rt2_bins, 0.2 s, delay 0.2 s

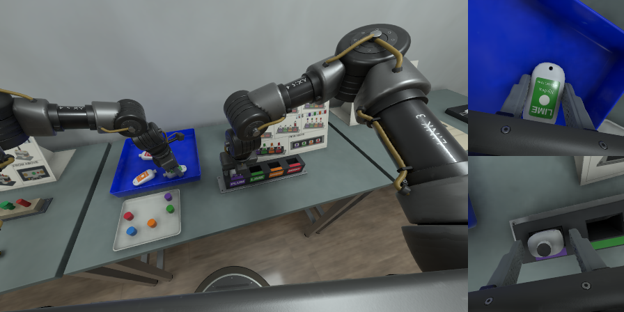R 479 -36 84, 27 6 -96, 18 -98 -1, 62. L 548 201 21, 10 -19 -98, -89 -45 0, 43. Base. Camera 130 -5 548, 67 -5 -74, -7 -100 0

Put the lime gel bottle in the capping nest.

0 128 129 144 135 130 119 112 128 127 141 121 133 166 179 128 128 128
